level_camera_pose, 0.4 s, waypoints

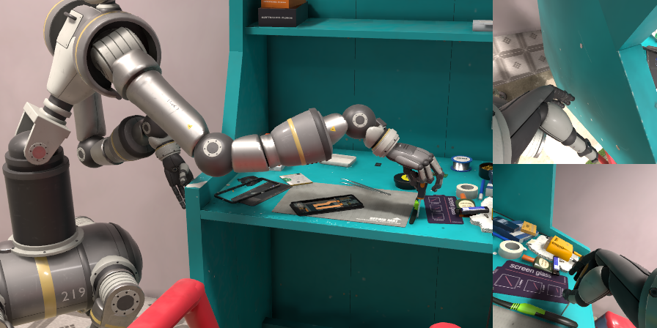R 367 585 1471, 33 94 3, 83 -27 -49, 24, tips 13 22 104, 20 60 105, 5 57 105, -9 34 59, -18 33 50. L -157 680 1697, 25 41 -88, -31 -83 -47, 81, tips 13 10 103, 18 -89 104, 3 -89 105, -11 -90 102, -24 -88 86. Camera 1407, -1 34 94, 100 3 0
R592646618533594503583473451024t500500500i500500500m500500500r500500500l500500500 L461670674525541412469417453081t500500500i500500500m500500500r500500500l500500500

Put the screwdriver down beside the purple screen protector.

R590647616523597503585482451022i500496500r500500498
